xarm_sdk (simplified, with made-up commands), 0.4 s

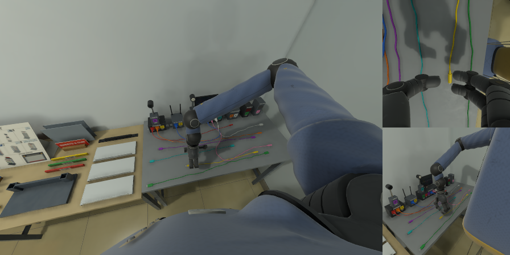R 495 -102 840, 0 3 -100, -100 8 0, 22, tips 0 -23 159, 15 22 160, -15 22 160. Base. Head -12 50. Camera 132 -21 1623, 62 -13 -77, -21 -98 0
arm.set_servo_cartesian([495.4, -102.5, 839.7, 180.0, 1.5, -94.5])
arm.set_gripper_position(122)
arm.move_thumb(0.0, -22.8, 158.8)
arm.move_index(15.2, 21.6, 159.9)
arm.move_middle(-15.2, 21.5, 160.1)
base.move(0.0, 0.0, 0.0)
head.move(-12.1, 50.1)

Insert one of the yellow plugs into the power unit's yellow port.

arm.set_servo_cartesian([484.4, -91.3, 826.5, 179.9, 1.5, -90.0])
arm.set_gripper_position(123)
arm.move_thumb(0.0, -23.5, 158.8)
arm.move_index(15.2, 21.5, 159.9)
arm.move_middle(-15.2, 21.6, 160.6)
base.move(0.1, 0.1, 0.0)
